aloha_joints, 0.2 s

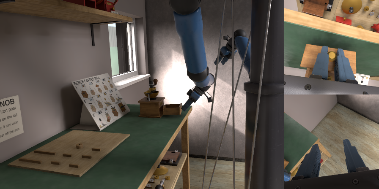R joints 15 19 117 18 -93 163, 621 -292 1100, 70 12 -71, 17 -99 0, 46. L joints -40 31 51 -39 -90 102, 559 -4 846, 33 54 -77, -86 52 0, 17. Torso joints 725. Base. Camera -801 658 1219, 94 -28 -18, -29 -95 -6
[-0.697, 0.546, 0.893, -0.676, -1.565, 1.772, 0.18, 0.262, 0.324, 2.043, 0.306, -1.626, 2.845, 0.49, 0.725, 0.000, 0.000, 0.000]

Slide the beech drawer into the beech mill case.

[-0.682, 0.569, 0.839, -0.672, -1.544, 1.794, 0.00, 0.262, 0.323, 2.046, 0.306, -1.627, 2.845, 0.49, 0.725, 0.000, 0.000, 0.000]
